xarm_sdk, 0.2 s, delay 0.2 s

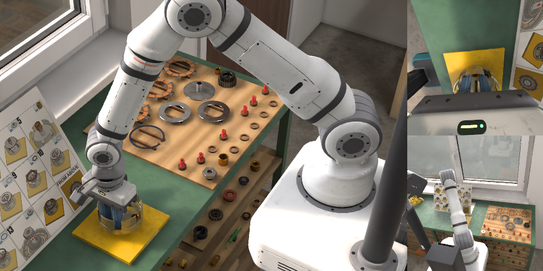R 471 241 57, 0 -1 -100, 100 -1 0, 18. Base. Camera -191 1011 1192, 37 -65 -66, -86 -51 2
arm.set_servo_cartesian([470.5, 240.8, 57.0, 179.9, 0.3, 89.5])
arm.set_gripper_position(137)
base.move(0.0, 0.0, 0.0)

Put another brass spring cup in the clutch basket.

arm.set_servo_cartesian([470.7, 240.9, 51.5, 179.8, 0.3, 89.5])
arm.set_gripper_position(253)
